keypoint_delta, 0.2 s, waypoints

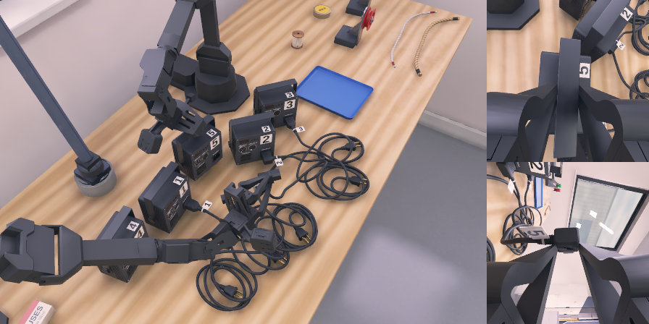R 53 766 562, 65 -8 76, -21 -98 7, 26. L -116 781 734, 37 89 27, 75 -11 -65, 18. Camera 928, 0 78 63, 100 0 0

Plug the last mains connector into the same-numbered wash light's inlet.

R485501494484543500476573524 L499490504501501440543499444
